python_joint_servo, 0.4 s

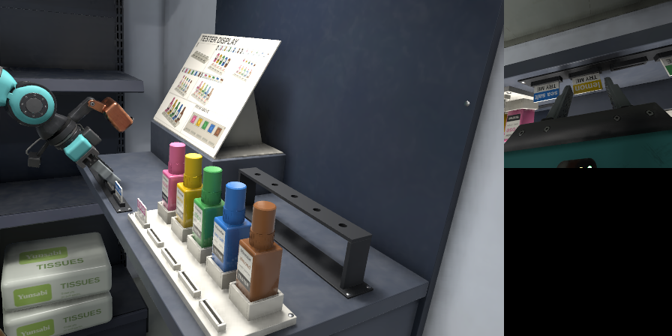R joints -26 -23 139 -6 22 8, 486 197 840, 62 26 -74, -39 92 0, 60. Camera 650 -708 1165, 17 94 -31, 98 -15 9
arm.servo_j([-0.452, -0.410, 2.429, -0.098, 0.391, 0.133])
arm.gripper.move(0.060)

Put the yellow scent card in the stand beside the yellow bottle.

arm.servo_j([-0.451, -0.405, 2.440, -0.099, 0.375, 0.134])
